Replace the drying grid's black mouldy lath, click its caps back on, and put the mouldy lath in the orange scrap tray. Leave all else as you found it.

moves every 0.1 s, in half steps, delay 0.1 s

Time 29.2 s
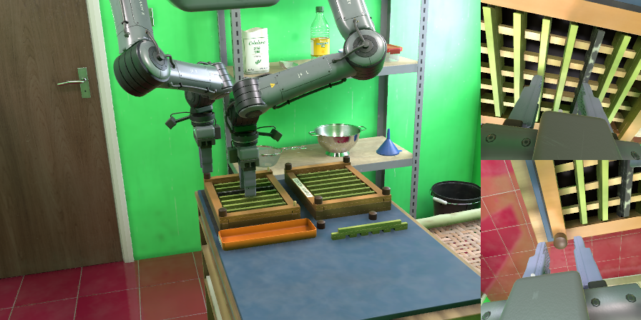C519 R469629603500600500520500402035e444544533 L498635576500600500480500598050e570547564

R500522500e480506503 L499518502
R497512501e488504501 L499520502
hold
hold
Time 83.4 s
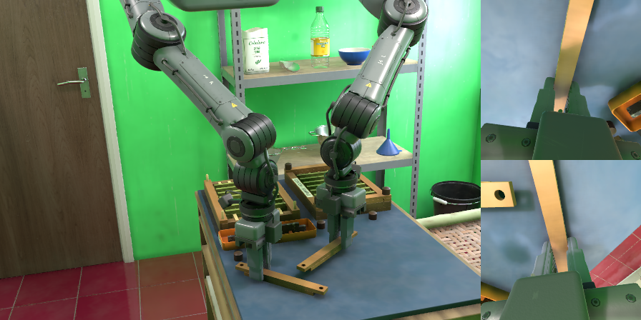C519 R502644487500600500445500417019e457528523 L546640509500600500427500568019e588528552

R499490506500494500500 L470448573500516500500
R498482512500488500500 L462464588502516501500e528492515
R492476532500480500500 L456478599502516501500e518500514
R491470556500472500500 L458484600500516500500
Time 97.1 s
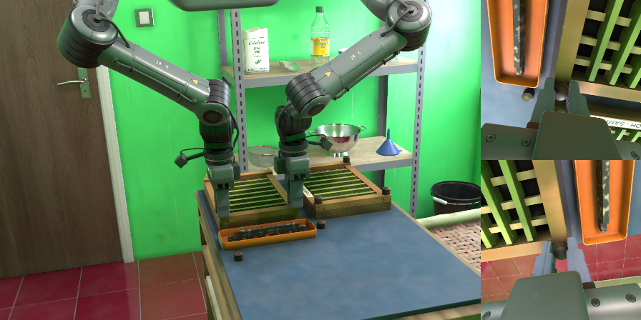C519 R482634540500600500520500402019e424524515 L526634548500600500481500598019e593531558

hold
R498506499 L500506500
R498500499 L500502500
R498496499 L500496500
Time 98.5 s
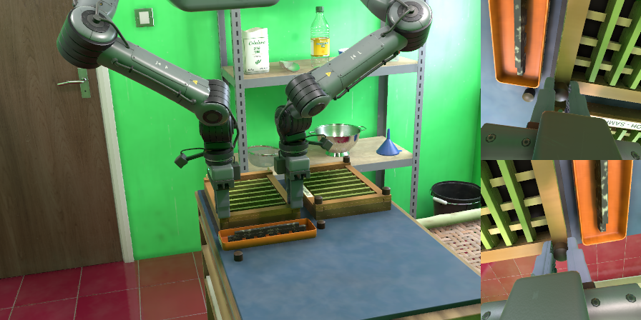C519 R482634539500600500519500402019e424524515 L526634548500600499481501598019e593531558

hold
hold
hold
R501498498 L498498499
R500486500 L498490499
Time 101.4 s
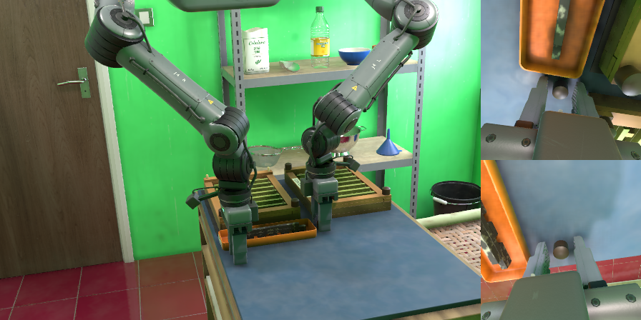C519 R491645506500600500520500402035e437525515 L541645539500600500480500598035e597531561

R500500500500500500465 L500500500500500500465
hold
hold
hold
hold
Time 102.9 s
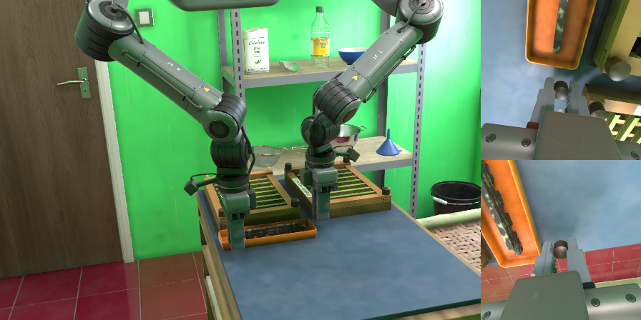C519 R490636509500600500520500402019e433521513 L540637539500600500480500598019e600527561

R481458592e464488495 L489432533
R479472604e471502503 L480458555
R476484609e480512508 L474484570
R476490609e487520511 L469498583
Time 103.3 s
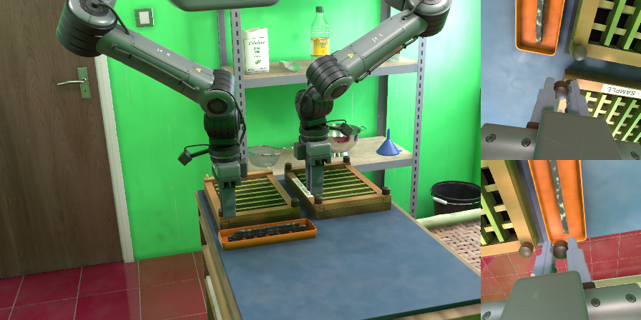C519 R485627529500600500520500402019e425518512 L537625548500600500480500598019e604524561

R478490606e493522512 L468502590
R478488606e500526513 L467502591
R478488606e507530517 L467502591
R477490608e514534521 L466502593
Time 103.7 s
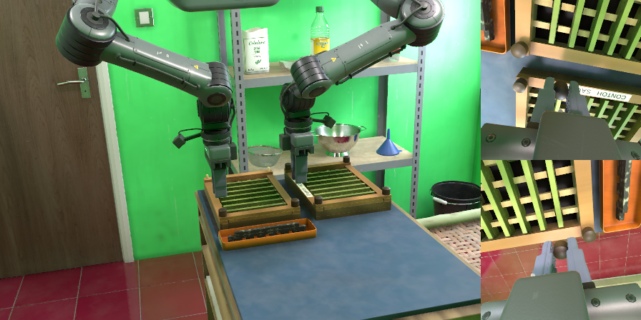C519 R480625553500600500520500402019e423523514 L530625568500600500480500598019e602529564

R477490608500502500500e521538525 L466502593
R477488608e528544528 L467502591
R478488606e533548536 L467500591e459544517
R479492607e540552544 L467502591e455544521
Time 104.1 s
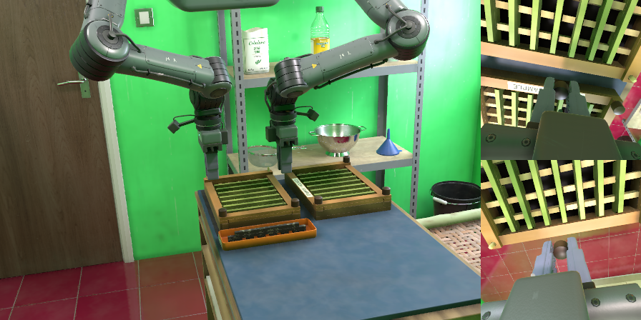C519 R475622577500600500519500402019e428531520 L522625588500600500480500598019e596538568

R479500604e544556553 L468506590e454546530
R480516598e535554557 L472510582e457544534
R482530581e521546554 L473512572e462536532
R490536549e505526532 L481514549
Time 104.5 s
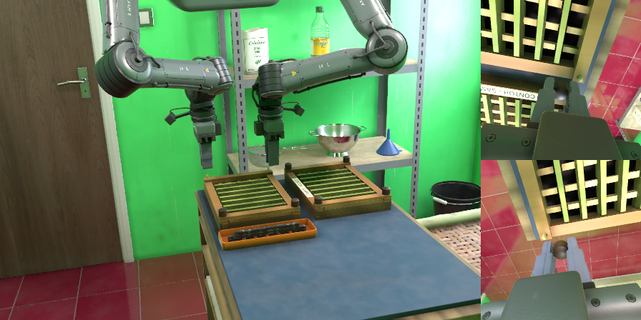C519 R470624599500600500520500402019e436543531 L515627607500600500480500598019e586548574

R496532520 L490516527
R499518502
L500502500
R500500500
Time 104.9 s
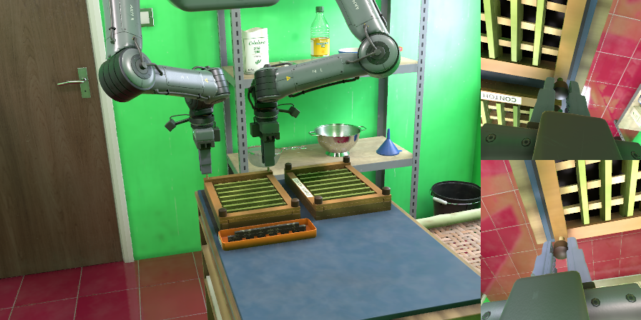C519 R469630603500600500519500402019e436547535 L514629612500600500480500598019e582551576

hold
L500502500
R502504501e495502502 L500504500
R503508499e488506505 L501508498
R503510499e484506505 L501510498
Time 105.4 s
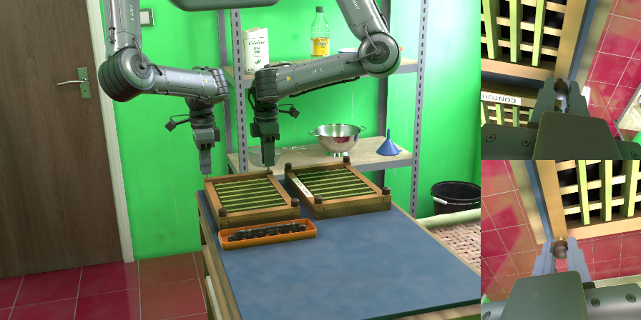C519 R469630603500600500520500402019e436547536 L514630612500600500480500598019e582550576

R500514500e482504504 L501514498
R500516500e485502503 L498516499
R500518500e486502501 L499518502
R500516500e487502502 L500516500
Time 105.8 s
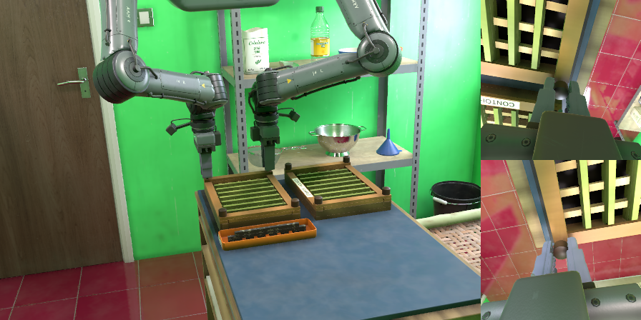C519 R469633603500600500519500402019e433548537 L513633612500600500480500598019e581549573

R500514500e487502502 L501514498
R500514500e495504502 L500514500
Re498502499 L500510500
R499506502500500500500e492504502 L500504500
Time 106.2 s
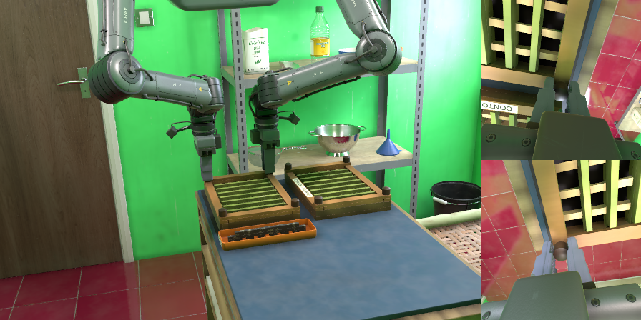C519 R469635603500600500520500402019e430548537 L513634612500600500480500598020e581548572

R499500502e485506508 L500500500
R499496502e481508510 L500494500
R499492502e481506510 L500490500
R497492501e487502507
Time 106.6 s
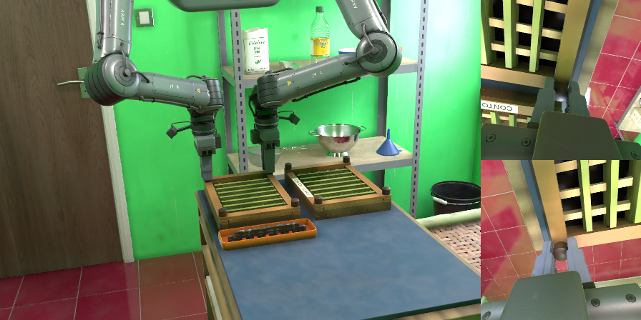C519 R469634603500600500520500402019e427550539 L513634612500600500480500598019e581549572

hold
L503498499
R500500500
hold
R500504500 L500500500
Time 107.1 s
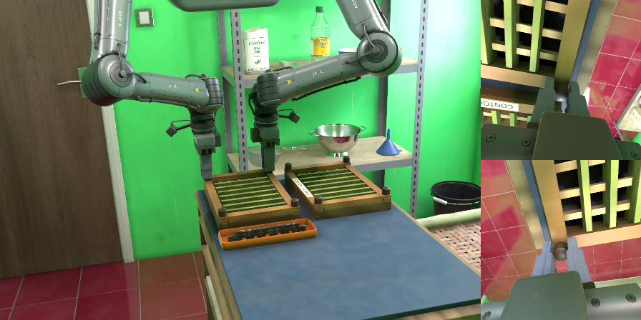C519 R469633603500600500520500402019e425550540 L513633612500600500480500598019e581549573

R500508500 L500504500
L500504500
R498504499500500500516 L501504498500500500516
hold
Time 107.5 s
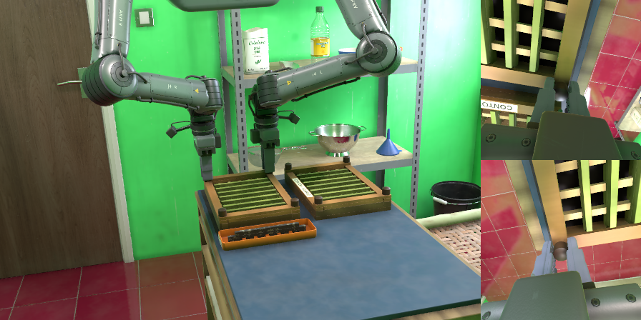C519 R469634603500600500520500402019e426550539 L513634612500600500480500598019e581549572

hold
R498500499
hold
hold
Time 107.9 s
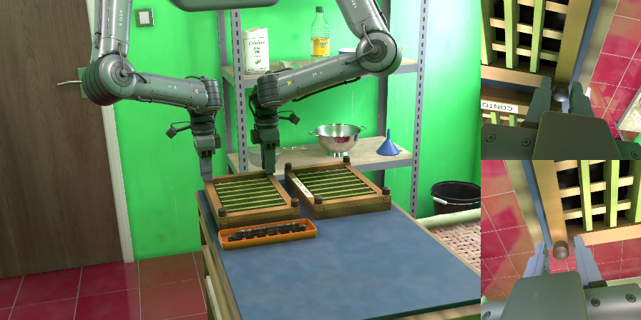C519 R469634603500600500520500402035e426550539 L514634612500600500480500598034e581549572

R500498500 L499498502
R500488500 L499488502
R500476500 L499476502
R499458502 L502458501
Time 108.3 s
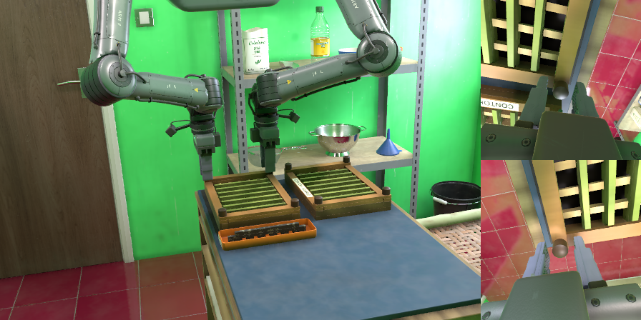C519 R469633603500600500520500402035e425550539 L513632612500600500480500598035e581549573

R500446500e532506508 L500446500e492520536
R497452496e581480466 L498450499499500502500e446492449
R492466485e589464448 L514466491498500499500e425462385
R484472480e567462454 L526476485e444458405
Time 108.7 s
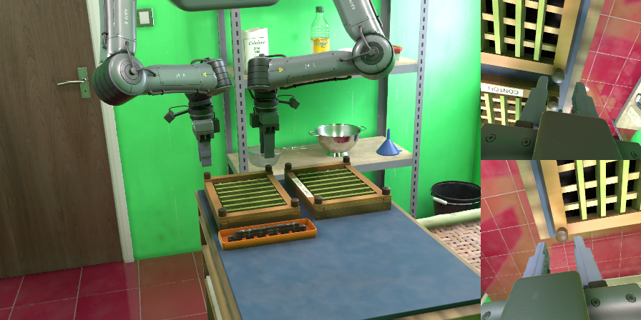C519 R469622603501600500520500402035e431550539 L513622612498600500480500598035e578551574

R484474487e554466463 L524474493e461464436
R485476490e541468470 L522476496e472468451
R483480484e523474474 L521482491e488472464
R486488488e508482484 L517488493e498480478
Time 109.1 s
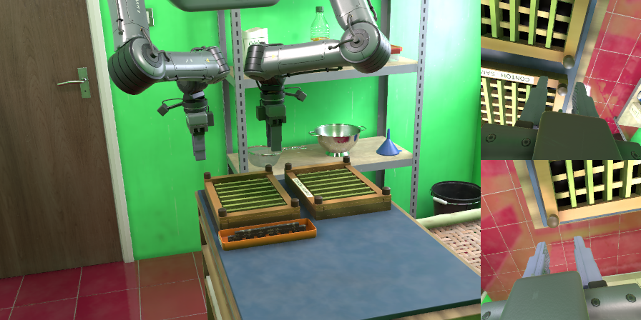C519 R465617599501600500520500402035e443542530 L519617610500600500480500598035e569542557

R493494496
L502498501
L500500500
hold
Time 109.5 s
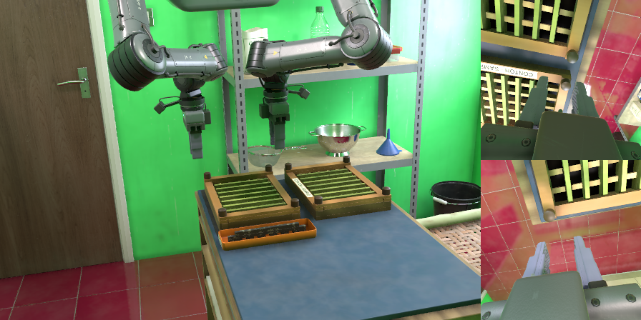C519 R464616598500600500520500402035e444539528 L520615609500600500480500598035e569540554

hold
hold
hold
hold
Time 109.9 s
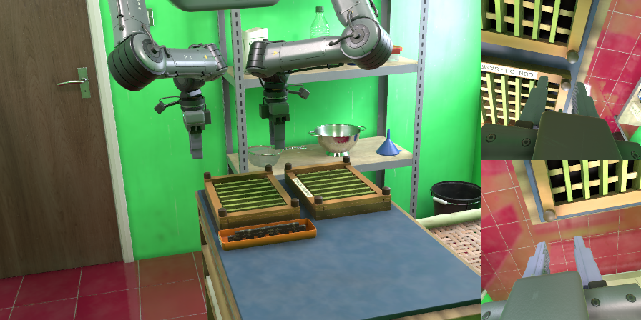C519 R464616598500600500520500402035e444539528 L520616609500600500480500598035e569540554

hold
hold
hold
hold
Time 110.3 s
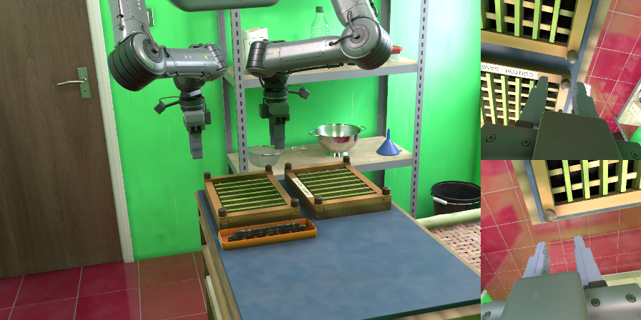C519 R464616598500600500520500402035e444539528 L520616609500600500480500598035e569540554

done
